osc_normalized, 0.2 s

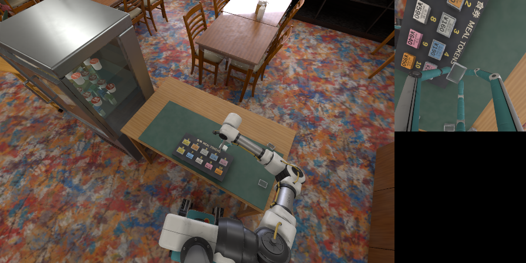R 541 -58 89, -1 1 -100, 93 -36 -1, 35, tips 0 -34 200, 15 10 201, -15 11 202. Base. Camera 49 7 1128, 47 11 -88, 23 -97 0

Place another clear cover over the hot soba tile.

[-0.132, 0.312, -0.001, 0.000, 0.000, 0.000, 0.77, 0.000, 0.000, 0.000, 0.000, 0.000, 0.000, 0.000, 0.000, 0.000, 0.000, 0.000, 0.000]
